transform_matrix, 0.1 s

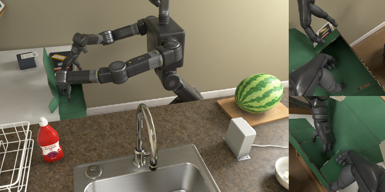R 591 -23 938, -10 -3 -99, 93 34 -10, 74, tips 15 -4 124, 21 85 125, 4 85 125, -12 84 122, -28 85 109. L 633 108 857, 1 0 -100, -10 100 0, 62, tips 15 -8 125, 21 -87 126, 4 -84 125, -12 -85 121, -27 -87 109. Base. Camera 493 1383 1740, -21 -78 -59, -97 25 2
right matrix: -0.344 0.934 -0.097 0.591 0.939 0.343 -0.034 -0.023 0.002 -0.103 -0.995 0.938; gripper: 0.074; thumb: 0.015 -0.004 0.124; index: 0.021 0.085 0.125; middle: 0.004 0.085 0.125; ring: -0.012 0.084 0.122; little: -0.028 0.085 0.109
left matrix: -0.995 -0.096 0.014 0.633 -0.096 0.995 -0.003 0.108 -0.014 -0.005 -1.000 0.857; gripper: 0.062; thumb: 0.015 -0.008 0.125; index: 0.021 -0.087 0.126; middle: 0.004 -0.084 0.125; ring: -0.012 -0.085 0.121; little: -0.027 -0.087 0.109
base: 0.000 0.000 0.000

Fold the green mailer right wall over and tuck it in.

right matrix: -0.468 0.866 -0.175 0.596 0.884 0.460 -0.091 -0.025 0.002 -0.197 -0.980 0.939; gripper: 0.031; thumb: 0.016 0.033 0.123; index: 0.021 0.067 0.123; middle: 0.004 0.076 0.123; ring: -0.013 0.083 0.122
left matrix: -0.995 -0.095 0.003 0.630 -0.095 0.995 0.015 0.113 -0.004 0.015 -1.000 0.843; gripper: 0.047; thumb: 0.016 -0.009 0.125; index: 0.022 -0.082 0.126; middle: 0.005 -0.083 0.126
